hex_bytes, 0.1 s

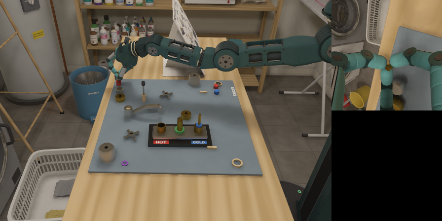R -205 622 1086, -49 85 18, 81 52 -29, 7, tips 0 -9 137, 12 7 138, -11 6 138. Base. Camera 680, 0 60 80, 100 -1 0

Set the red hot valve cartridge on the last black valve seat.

800800800800800800FA68007ED7F87DE7E57F48237E47F4800800800
